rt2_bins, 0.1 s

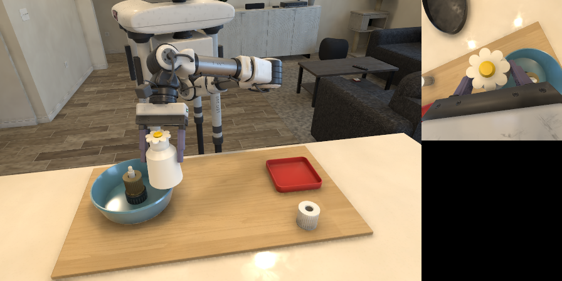R 741 -249 1100, 51 -26 -82, -45 -89 0, 72. Camera 1258 -332 1450, -79 31 -52, 39 92 -4

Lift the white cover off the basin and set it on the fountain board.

0 141 139 119 128 129 135 115
